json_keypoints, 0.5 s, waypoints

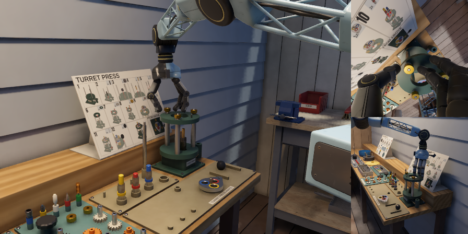R 970 48 236, -3 -4 -100, -35 -94 5, 42, tips 0 -35 176, 30 59 178, 0 30 178, -30 59 178. Camera -99 604 488, 85 -47 -24, -48 -88 2
{"arm": {"points": [973.6, 53.6, 355.8, 980.9, 77.3, 234.3, 959.1, 19.2, 237.6], "thumb": [0.0, -34.9, 175.8], "index": [30.3, 58.8, 178.1], "middle": [0.0, 30.5, 177.7], "ring": [-30.3, 59.0, 178.2]}}

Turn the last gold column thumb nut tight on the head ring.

{"arm": {"points": [969.2, 54.2, 357.1, 956.4, 76.2, 235.8, 984.6, 21.3, 238.7], "thumb": [0.0, -35.2, 175.9], "index": [30.3, 58.4, 177.8], "middle": [0.0, 30.4, 177.7], "ring": [-30.3, 59.0, 178.1]}}
